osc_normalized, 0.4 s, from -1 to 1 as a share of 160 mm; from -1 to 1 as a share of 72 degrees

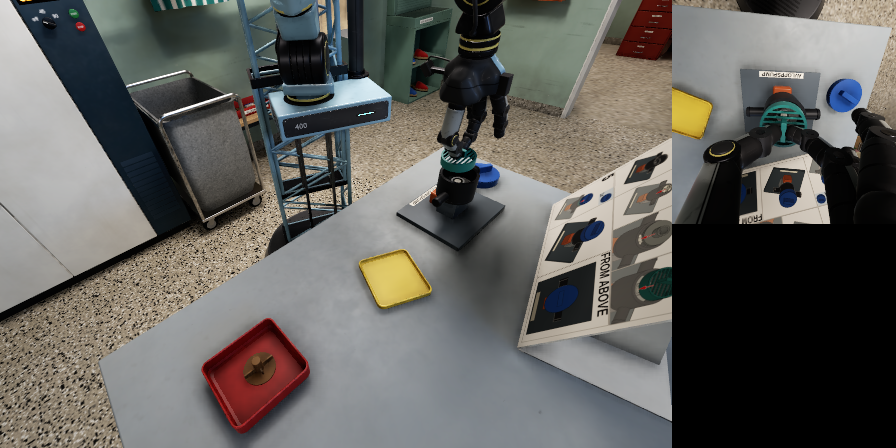R 563 203 183, -4 10 -99, -40 91 11, 3, tips 0 -15 175, 30 97 176, 0 11 178, -30 95 176. Camera 1043 -196 505, -72 18 -67, 30 95 -6

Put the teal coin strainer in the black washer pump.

[0.011, 0.037, -0.106, 0.004, 0.003, 0.000, 1.00, 0.000, 0.000, 0.000, 0.000, 0.000, 0.000, 0.000, 0.000, 0.000, 0.000, 0.000, 0.000]
